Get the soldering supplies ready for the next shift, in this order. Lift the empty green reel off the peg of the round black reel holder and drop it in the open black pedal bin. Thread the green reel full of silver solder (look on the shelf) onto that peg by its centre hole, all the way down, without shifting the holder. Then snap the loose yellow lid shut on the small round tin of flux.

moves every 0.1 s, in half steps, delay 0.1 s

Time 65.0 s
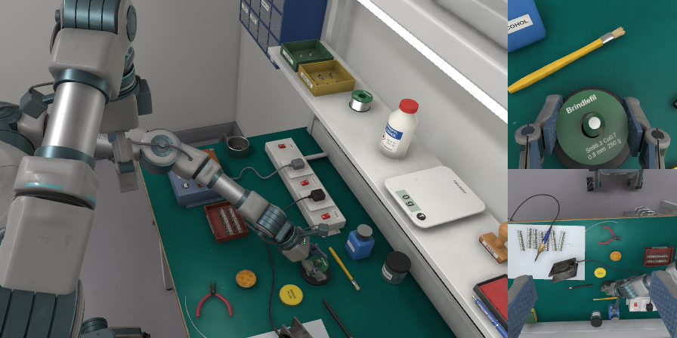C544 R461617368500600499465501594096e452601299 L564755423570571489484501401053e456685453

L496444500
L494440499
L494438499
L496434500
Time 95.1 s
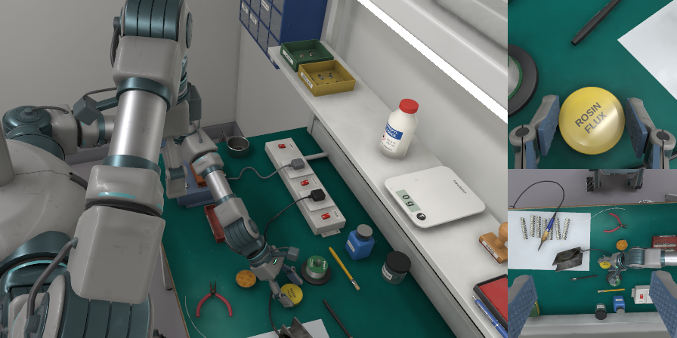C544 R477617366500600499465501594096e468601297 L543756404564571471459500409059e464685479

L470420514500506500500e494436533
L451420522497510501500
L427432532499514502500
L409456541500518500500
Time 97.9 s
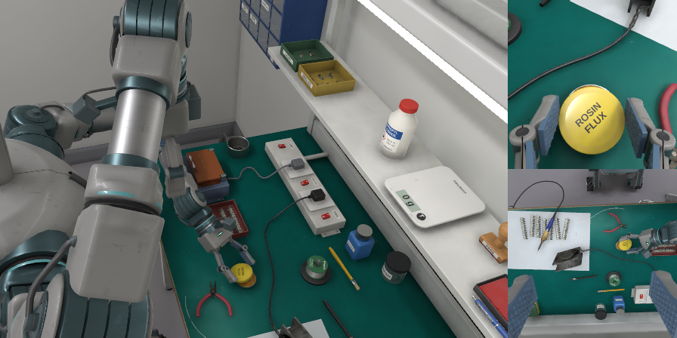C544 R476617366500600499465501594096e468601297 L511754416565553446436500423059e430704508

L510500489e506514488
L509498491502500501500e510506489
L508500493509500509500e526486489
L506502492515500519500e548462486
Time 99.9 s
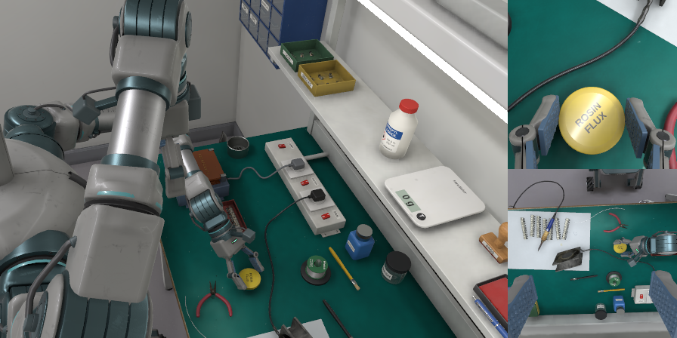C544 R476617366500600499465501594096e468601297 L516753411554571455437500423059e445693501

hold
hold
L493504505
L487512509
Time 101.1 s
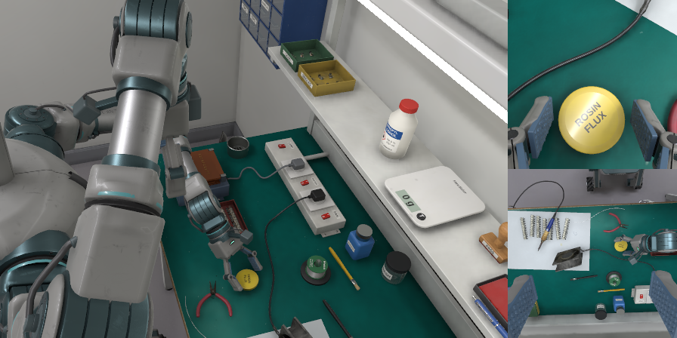C544 R477617366500600499465501594096e468601297 L514755413554571455437500423070e443695503

L480430517e491454527
L474422520e486444531
L469412525e477442536
L466406527e473438536
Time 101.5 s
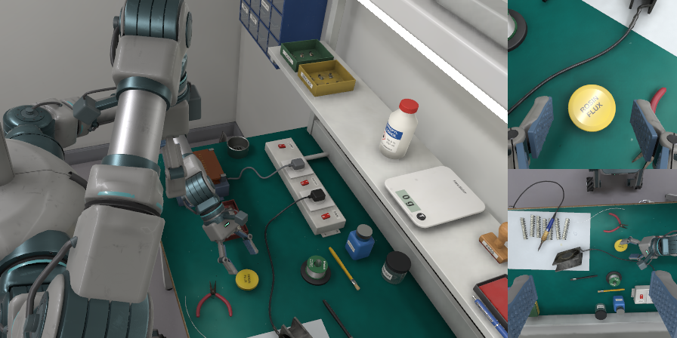C544 R477617366500600499465501594096e468601297 L509738418555571456437500423070e439684510

L469420525e473446531
L477440518e481458520
L487466509
hold
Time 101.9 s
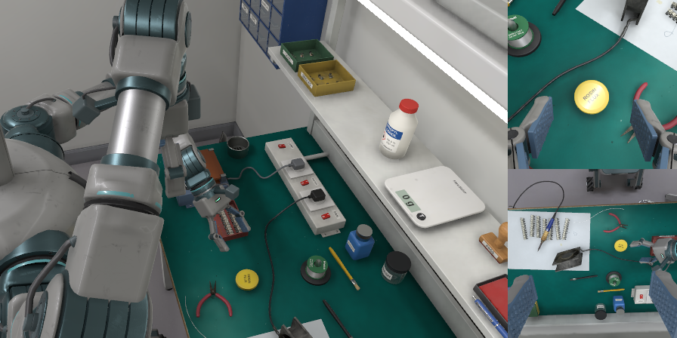C544 R476617366500600499465501594096e469601297 L504726422554571456437500423070e434675514

L498496499498500499500
hold
L498498499
hold
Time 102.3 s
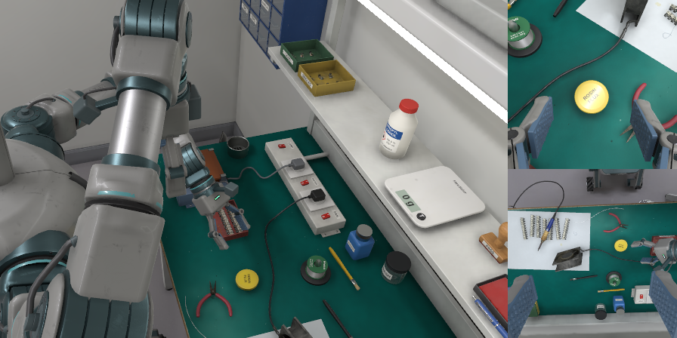C544 R476617366500600499465501594096e468601297 L504725422555571455437500423070e434675515

hold
hold
hold
hold
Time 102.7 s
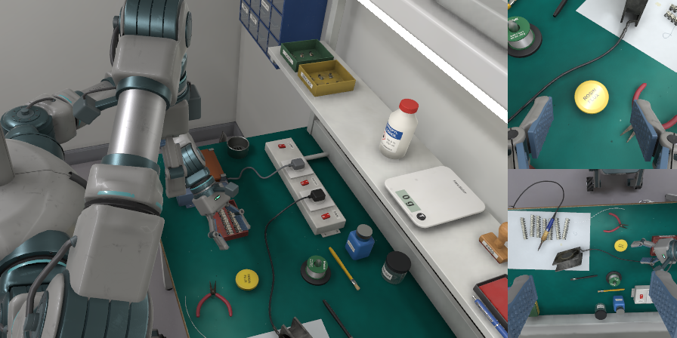C544 R476617366500600499465501594096e468601297 L504726422555571455437500423070e434675515

hold
hold
hold
hold
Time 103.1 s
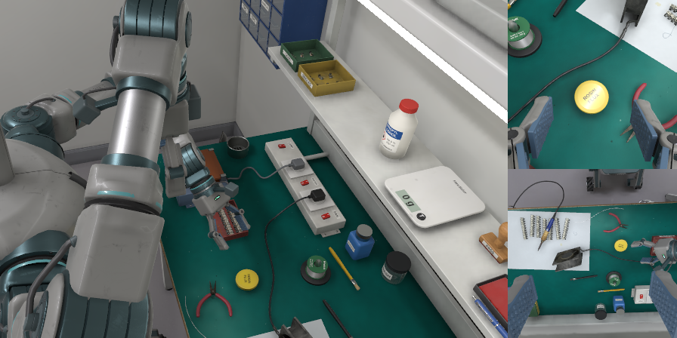C544 R476617366500600499465501594096e468601297 L504726422555571455437500423070e434675514

done
